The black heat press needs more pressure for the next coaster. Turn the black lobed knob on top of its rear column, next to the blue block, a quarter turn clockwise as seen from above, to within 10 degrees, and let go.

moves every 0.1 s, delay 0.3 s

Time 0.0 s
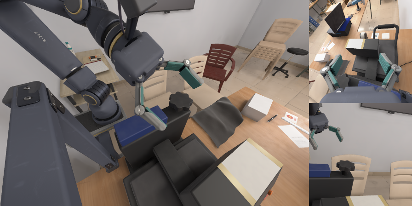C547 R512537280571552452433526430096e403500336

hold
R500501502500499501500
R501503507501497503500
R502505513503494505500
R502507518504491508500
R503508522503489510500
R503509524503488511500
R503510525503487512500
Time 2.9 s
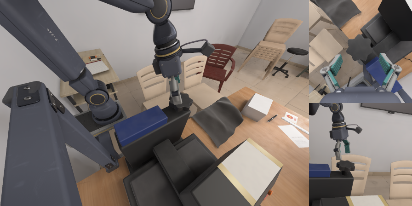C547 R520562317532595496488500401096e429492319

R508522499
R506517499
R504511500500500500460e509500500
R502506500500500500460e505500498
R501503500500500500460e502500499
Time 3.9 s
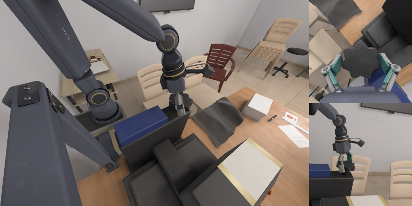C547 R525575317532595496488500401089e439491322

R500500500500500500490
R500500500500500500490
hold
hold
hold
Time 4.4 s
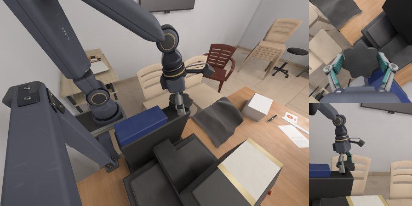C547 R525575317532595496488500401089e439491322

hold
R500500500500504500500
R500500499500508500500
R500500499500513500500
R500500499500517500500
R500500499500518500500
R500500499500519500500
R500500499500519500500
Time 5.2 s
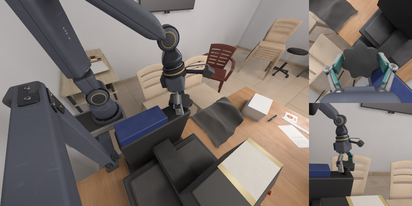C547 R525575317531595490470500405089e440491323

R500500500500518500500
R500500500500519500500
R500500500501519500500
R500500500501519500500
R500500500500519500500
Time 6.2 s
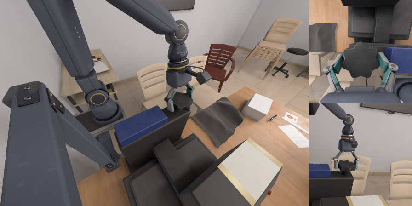C547 R525575316517595472415500448089e447491328

R500500501500518500500
R500500501500519500500
R500500501501519500500
R500500501501519500500
R500500501500518500500
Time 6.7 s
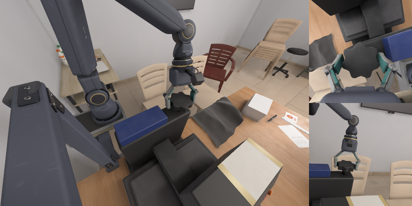C547 R524575316506595468402500482089e453492331

R500500501500514500500
R501500501500509500500
R501500501500505500500
hold
hold
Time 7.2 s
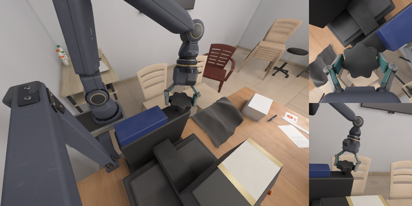C547 R524575316496595468401500510089e457492334

R500500500
hold
hold
hold
R500500500500500500510
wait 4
R501496502
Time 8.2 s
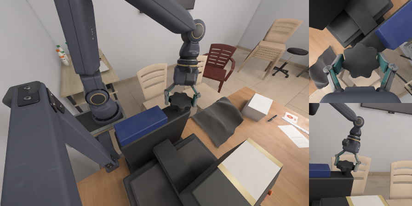C547 R524575316496595468401500512092e457492334

R501490504
R501482507
R501474509
R501471510
R501471510
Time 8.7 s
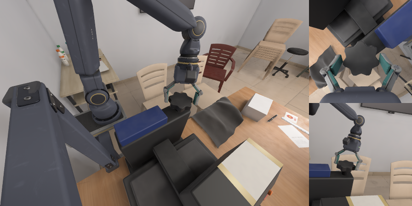C547 R524572317496595468401500512096e456492333

R501477508
R501485505
R500492503
R500497501
hold
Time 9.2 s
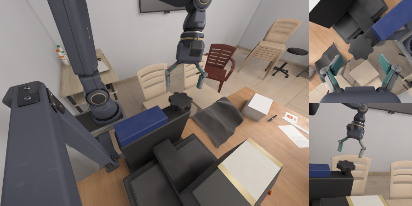C547 R525558322496595468401500512096e454492333

hold
hold
hold
hold
hold
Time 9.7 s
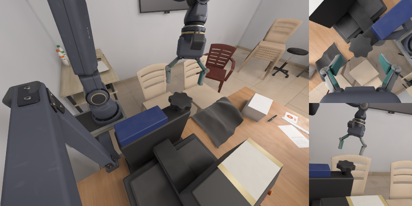C547 R525556323496595468401500512096e454492333

hold
hold
hold
hold
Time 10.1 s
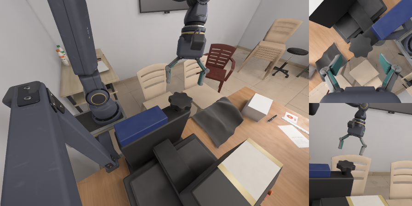C547 R525556323496595468401500512096e454492333

hold
hold
hold
hold
hold
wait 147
done
